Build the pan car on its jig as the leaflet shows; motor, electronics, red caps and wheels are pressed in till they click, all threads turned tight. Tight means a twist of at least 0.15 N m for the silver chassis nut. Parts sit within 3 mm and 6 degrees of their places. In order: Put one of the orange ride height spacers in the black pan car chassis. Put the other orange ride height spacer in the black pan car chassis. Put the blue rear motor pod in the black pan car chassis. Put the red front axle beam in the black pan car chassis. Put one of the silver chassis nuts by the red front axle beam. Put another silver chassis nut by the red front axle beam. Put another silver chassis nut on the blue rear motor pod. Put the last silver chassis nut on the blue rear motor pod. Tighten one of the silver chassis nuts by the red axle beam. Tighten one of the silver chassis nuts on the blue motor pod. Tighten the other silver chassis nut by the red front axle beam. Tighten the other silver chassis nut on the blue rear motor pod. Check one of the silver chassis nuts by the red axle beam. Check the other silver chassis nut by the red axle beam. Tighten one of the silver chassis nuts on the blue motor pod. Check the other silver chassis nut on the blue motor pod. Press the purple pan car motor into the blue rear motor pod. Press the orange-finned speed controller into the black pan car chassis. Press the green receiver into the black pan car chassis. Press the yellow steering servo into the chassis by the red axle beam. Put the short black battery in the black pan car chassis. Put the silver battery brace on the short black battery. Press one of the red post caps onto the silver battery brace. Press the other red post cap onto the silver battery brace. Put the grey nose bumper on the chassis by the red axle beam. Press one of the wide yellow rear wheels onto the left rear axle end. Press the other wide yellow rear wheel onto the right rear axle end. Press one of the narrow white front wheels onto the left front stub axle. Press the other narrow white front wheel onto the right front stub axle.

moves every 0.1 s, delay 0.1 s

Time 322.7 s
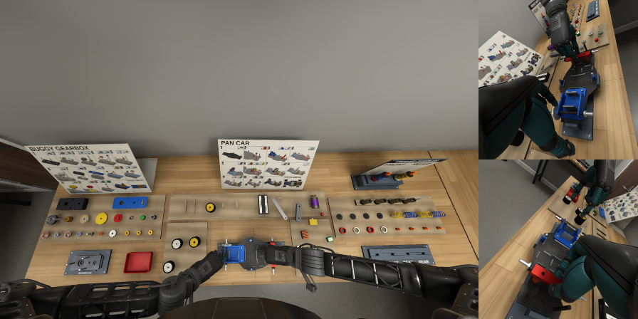C569 R539710221509600500401509506006t515532624i517559625m506545563r490543555e632610213 L476697215499600499418499443048t515497625i515410626m506457574r490460566e372616207 E500569

hold
hold
R501505500
R501509500
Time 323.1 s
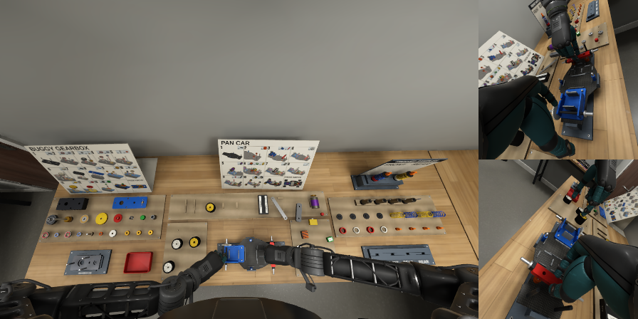C569 R539710221509600500401509506006t515532624i517559625m506545563r490543555e632610214 L476697215499600499418499443048t515497625i515410626m506457574r490460566e372616207 E500569

R500507499
hold
hold
hold
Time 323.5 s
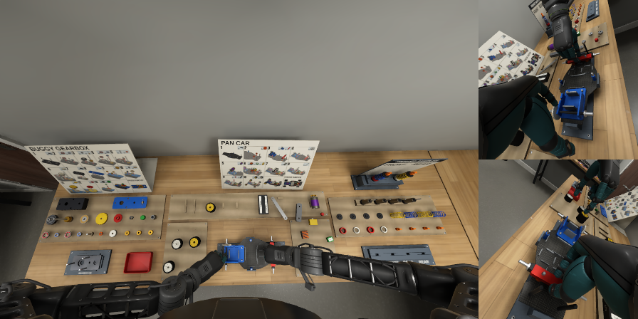C569 R540713221509600500401509506006t515532624i517559625m506545563r490543555e632611213 L476697215499600499418499443048t515497625i515410626m506457574r490460566e372616207 E500569

hold
hold
hold
hold
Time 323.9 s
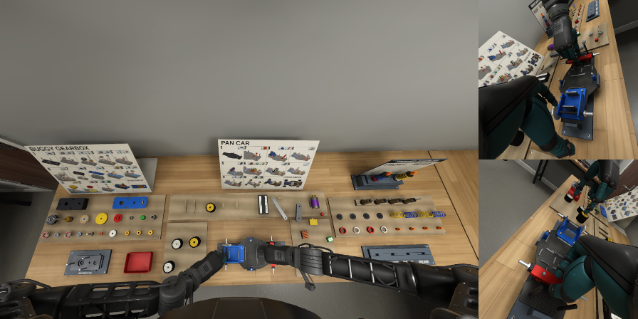C569 R540713221509600500401509506006t515532624i517559625m506545563r490543555e631611213 L476697215499600499418499443048t515497625i515410626m506457574r490460566e372616207 E500569

Rt503514496i502487495
Rt501505499i500495499
Rt500499500i500501500
Rt500497500i500503500
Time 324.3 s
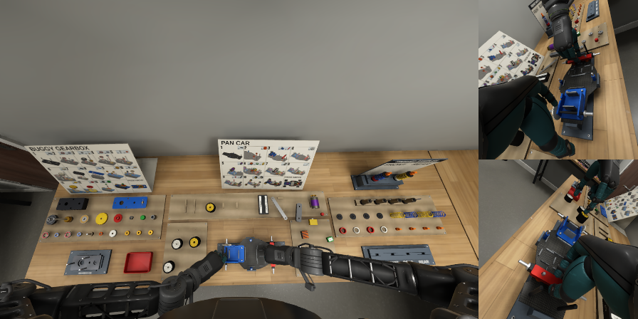C569 R540713221509600500401509506007t515531624i516560626m506545563r490543555e631611213 L476697215499600499418499443048t515497625i515410626m506457574r490460566e372616207 E500569

Rt500496500i500505500
Rt500485500i499517500m500500502r500498504
Rt500485500i499518500m500498507r500499505
Rt500489500m500499508r500499505
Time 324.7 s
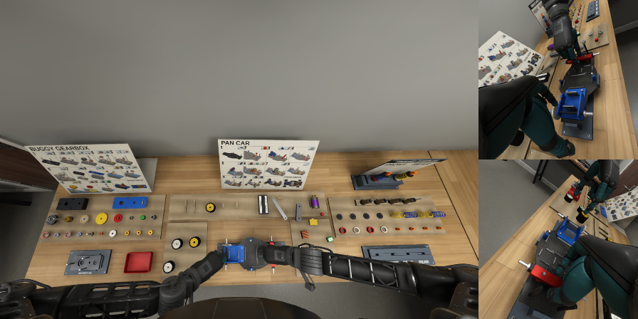C569 R540713221509600500401509506023t515521624i516572626m506545564r490542558e631611213 L476697215499600499418499443048t515497625i515410626m506457574r490460566e372616207 E500569

Rm500499507r500499506
Rm500500505
Rr500499504
Rm500500502
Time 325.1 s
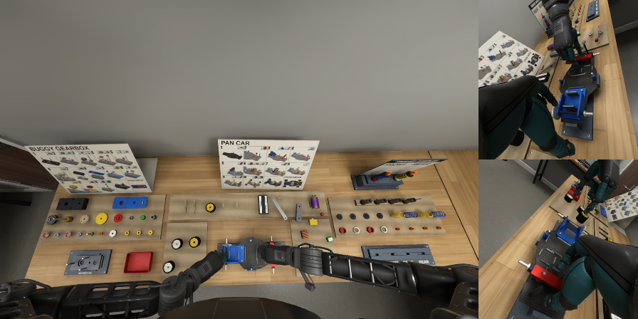C569 R540713221509600500401509506034t515513624i516580625m506543572r490541564e631611213 L476697215499600499418499443048t515497625i515410626m506457574r490460566e372616207 E500569

hold
R500495500
R501490500
R501485501
R501484501500501499500
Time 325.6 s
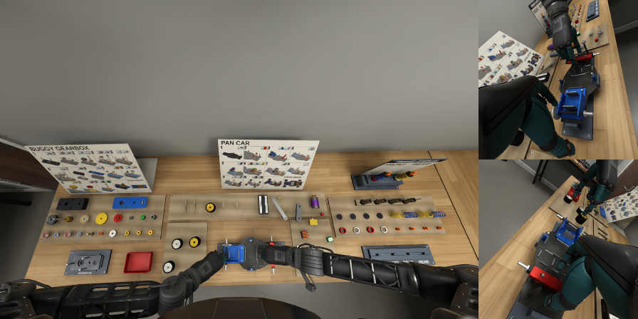C569 R539711221509600500401509506034t515513624i516580625m506543574r490540566e632610213 L476697215499600499418499443048t515497625i515410626m506457574r490460566e372616207 E500569

R504486501500507500500
R510489501500514501500
R517489502500522501500
R520488503500527501500
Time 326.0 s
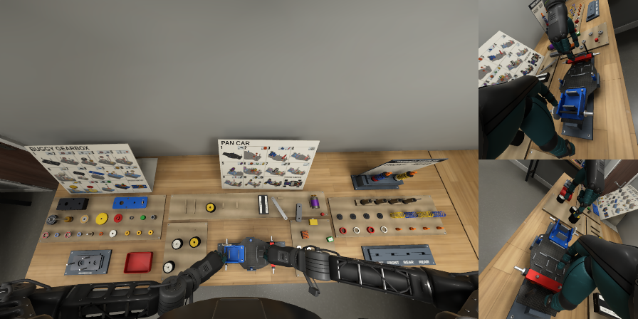C569 R541705222509600500401509513034t515513624i516580625m506543574r490540566e635606210 L476697215499600499418499443048t515497625i515410626m506457574r490460566e372616207 E500569

R522488503500531501500e510477481
R523489504501532501500
R523492505501533501500
R523496503501533501500
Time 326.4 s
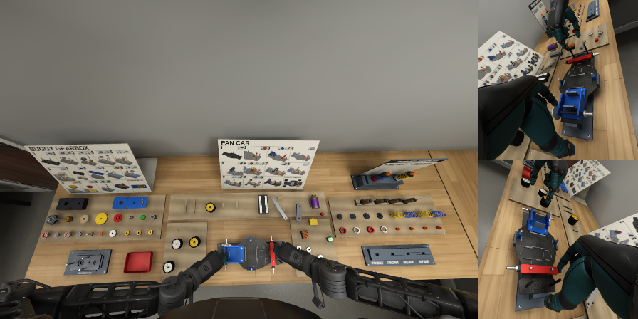C569 R549698224507600497416507554034t515513624i516580625m506543574r490540566e638594203 L475695216499600499418499443048t515497625i515410626m506457574r490460566e371614208 E500569

R522502504501533501500
R522510504502533501500
R522518504502533501500
R523524502501532500500
